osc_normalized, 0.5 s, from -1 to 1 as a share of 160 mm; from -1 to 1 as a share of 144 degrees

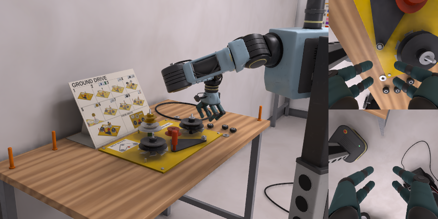R 365 -390 165, 0 0 -100, 76 -65 0, 39, tips 19 -28 131, 19 28 131, -19 28 131, -19 -28 131. L 373 194 98, 0 0 -100, 99 16 0, 37, tips 19 27 111, 19 -27 111, -19 -27 111, -19 27 111. Base. Camera -865 1004 608, 86 -41 -30, -42 -91 2

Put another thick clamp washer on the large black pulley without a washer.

[0.000, -0.005, -0.002, 0.000, 0.000, 0.000, 0.29, 0.000, 0.000, 0.000, 0.000, 0.000, 0.000, 0.000, 0.000, 0.000, 0.000, 0.000, 0.000, 0.096, -0.478, -0.281, 0.000, 0.000, 0.000, 0.32, 0.000, 0.000, 0.000, 0.000, 0.000, 0.000, 0.000, 0.000, 0.000, 0.000, 0.000, 0.000, 0.000, 0.000, 0.000]
